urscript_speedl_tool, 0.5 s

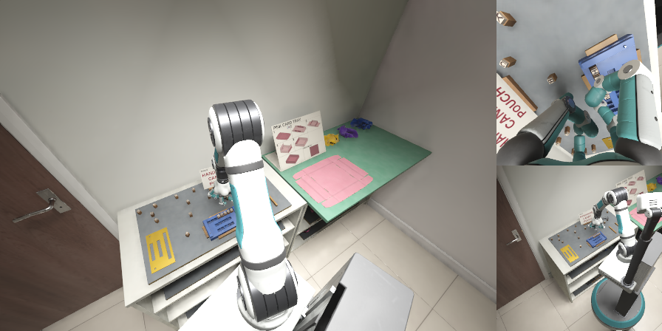R -113 760 576, -1 100 0, -78 -1 -62, 33, tips 0 28 100, 25 -8 109, 11 15 147, -16 22 108, -18 -6 146. Base. Camera 854, 0 67 74, 100 0 0

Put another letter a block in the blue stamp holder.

speedl(in_tool([-0.126, -0.227, 0.005, 0.01, 0.00, 1.48]), a=5)
rq_move(202)
set_thumb([0.000, 0.000, 0.000])
set_index([0.000, 0.000, 0.000])
set_middle([0.000, 0.000, 0.000])
set_ring([0.000, 0.000, 0.000])
set_little([0.000, 0.000, 0.000])
set_base([0.000, 0.000, 0.000])
